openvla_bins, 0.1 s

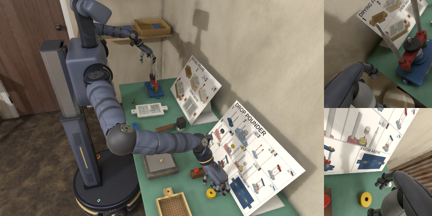R 216 331 846, -11 87 48, 86 33 -40, 54, tips 15 13 125, 24 81 126, 6 81 125, -10 40 66, -21 39 60. L -114 -357 1577, -2 79 62, -99 -12 11, 70, tips 14 -4 124, 24 -89 125, 6 -89 125, -10 -40 66, -22 -39 60. Base. Camera 837, 2 -79 -61

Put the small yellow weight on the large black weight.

128 128 128 128 128 128 143 128 128 128 128 128 128 128 128 128 128 128 128 128 128 128 128 128 128 128 128 128 185 128 128 128 128 128 128 128 128 128 128 128 128 128 128 128 128 128 128
